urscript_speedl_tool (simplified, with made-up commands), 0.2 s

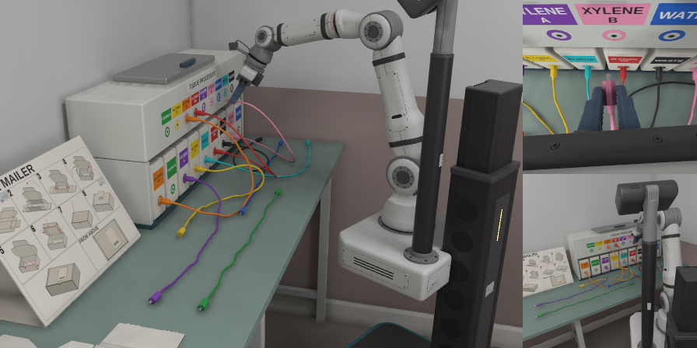R -87 462 1908, -50 86 7, 17 1 99, 14. Base. Camera 713, 0 35 94, 100 0 0

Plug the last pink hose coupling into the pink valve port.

speedl(in_tool([0.075, 0.018, 0.077, -0.18, 0.01, 0.24]), a=5)
rq_move(254)
set_base([0.000, 0.000, 0.00])
